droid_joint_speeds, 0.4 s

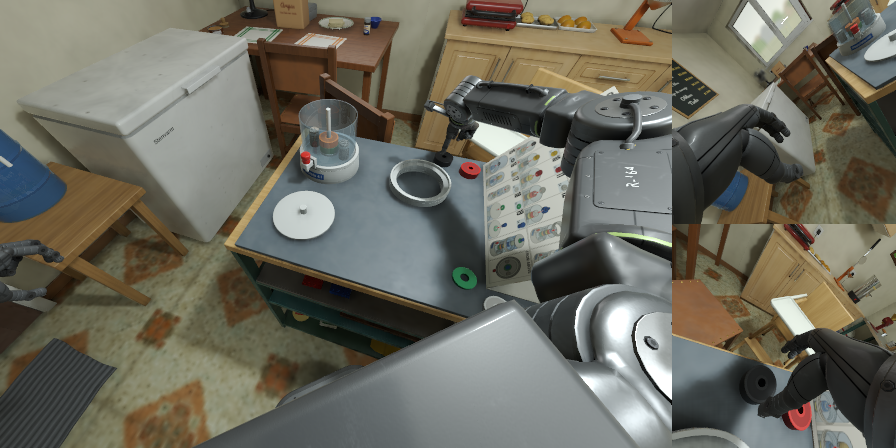R joints 97 61 -118 63 65 -59 79, 580 -577 79, 0 0 -100, 46 -89 0, 73, tips 13 -3 105, 20 82 105, 6 82 105, -8 33 55, -18 33 50. L joints 105 99 -111 124 82 -32 2, 457 350 159, 28 -12 -95, -87 39 -31, 40, tips 13 -13 104, 20 -66 105, 5 -65 105, -8 -34 56, -18 -32 50. Torso joints 694. Base. Head -22 54. Camera 121 -27 535, 55 -22 -81, -37 -93 0

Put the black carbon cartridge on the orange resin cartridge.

[-0.16, -0.05, 0.00, -0.06, -0.03, 0.12, 0.09, 0.23, 0.000, 0.013, 0.000, 0.000, -0.013, 0.000, 0.000, -0.013, 0.000, 0.000, 0.000, 0.000, 0.000, 0.000, 0.000, 0.00, 0.00, 0.00, 0.00, 0.00, 0.00, 0.00, 0.50, 0.000, 0.000, 0.000, 0.000, 0.000, 0.000, 0.000, 0.000, 0.000, 0.000, 0.000, 0.000, 0.000, 0.000, 0.000, 0.000, 0.000, 0.000, 0.000, 0.00, 0.00]
